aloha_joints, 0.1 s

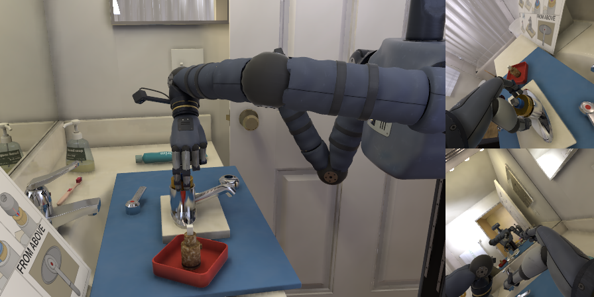R joints 6 14 19 141 43 -53 63, 494 -227 290, 62 78 -5, 75 -58 31, 96, tips 15 -12 123, 21 106 124, 4 106 125, -13 107 122, -28 104 102. L joints 97 -4 -104 60 89 -115 154, 562 25 113, -1 0 -100, 9 -100 0, 57, tips 15 -10 125, 24 -82 126, 6 -83 125, -10 -40 66, -21 -39 60. Torso joints 623. Base. Camera 493 870 453, -2 -95 -31, -100 3 -1
[1.702, -0.072, -1.814, 1.042, 1.556, -2.015, 2.696, 0.60, 0.015, -0.010, 0.125, 0.024, -0.082, 0.126, 0.006, -0.083, 0.125, -0.010, -0.040, 0.066, -0.021, -0.039, 0.060, 0.107, 0.248, 0.324, 2.458, 0.759, -0.921, 1.105, 1.00, 0.015, -0.012, 0.123, 0.021, 0.106, 0.124, 0.004, 0.106, 0.125, -0.013, 0.107, 0.122, -0.028, 0.104, 0.102, 0.623, 0.000, 0.000, 0.000]

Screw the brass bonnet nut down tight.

[1.703, -0.068, -1.814, 1.050, 1.553, -2.013, 2.694, 0.50, 0.015, -0.015, 0.125, 0.024, -0.078, 0.126, 0.006, -0.078, 0.125, -0.010, -0.040, 0.066, -0.021, -0.040, 0.060, 0.107, 0.248, 0.324, 2.458, 0.759, -0.921, 1.105, 1.00, 0.015, -0.012, 0.123, 0.021, 0.106, 0.124, 0.004, 0.106, 0.125, -0.013, 0.107, 0.122, -0.028, 0.104, 0.102, 0.623, 0.000, 0.000, 0.000]
